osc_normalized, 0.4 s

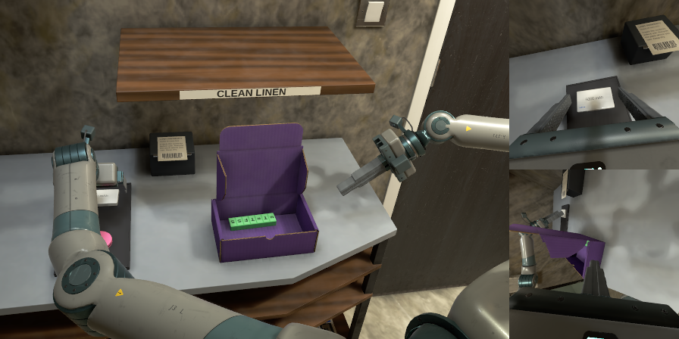R 632 -133 107, 16 79 -59, -11 -57 -81, 0. L 919 394 46, 61 -20 -77, -31 -95 0, 114. Base. Camera -90 502 827, 71 -38 -59, -43 -90 6

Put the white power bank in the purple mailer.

[-0.003, 0.001, 0.002, 0.000, 0.000, 0.000, 1.00, 0.001, -0.001, -0.063, 0.000, 0.000, 0.000, -0.79, 0.000, 0.000, 0.000]
